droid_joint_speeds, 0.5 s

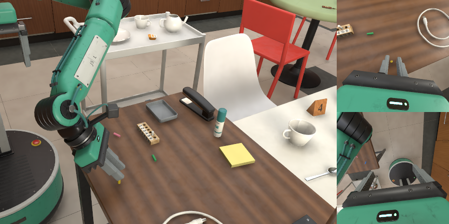R joints 112 2 -96 77 -67 90 -106, 569 104 1058, 0 0 -100, 0 -100 0, 110. L joints 95 27 -117 75 66 -80 -65, 758 295 827, 29 51 -81, 87 -49 0, 21. Torso joints 553. Camera 1239 84 1386, -66 47 -58, 52 85 8

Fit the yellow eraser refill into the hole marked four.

[0.00, 0.00, 0.00, 0.00, 0.00, 0.00, 0.00, 0.00, -0.06, -0.01, -0.01, -0.02, -0.03, 0.03, 0.03, 0.80, 0.000]
